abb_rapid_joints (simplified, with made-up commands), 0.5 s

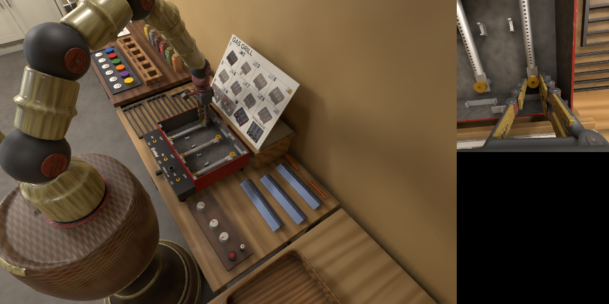R joints -14 44 26 80 0 30 32, 641 155 90, 0 0 -100, 31 95 0, 27. Torso joints 394. Base. Camera 79 -542 946, 45 43 -78, 69 -72 0
MoveAbsJ [-14.2,43.6,26.2,79.7,-0.3,30.0,32.3], v10, fine, tool0;
g_MoveTo 26.8;
Set_torso [394.5];
Set_base [0.0,0.0,0.0];

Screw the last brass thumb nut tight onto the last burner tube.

MoveAbsJ [-15.1,41.7,27.3,82.0,-0.2,28.4,20.2], v30, fine, tool0;
g_MoveTo 28.0;
